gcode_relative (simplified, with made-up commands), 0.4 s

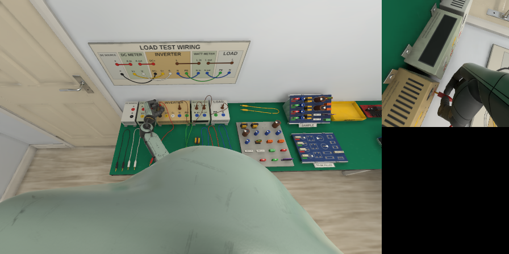R 622 363 88, 87 -39 -32, 40 92 -2, 0, tips 23 44 128, 25 66 131, 8 55 76, -14 52 67. Base. Head 15 61. Camera 93 17 889, 46 12 -88, 26 -97 0

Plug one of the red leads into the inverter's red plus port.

G91 G1 X-0.6 Y-1.0 Z-2.2
M100 (thumb) 0.7 4.0 -2.9
M100 (index) 1.0 -4.0 -4.1
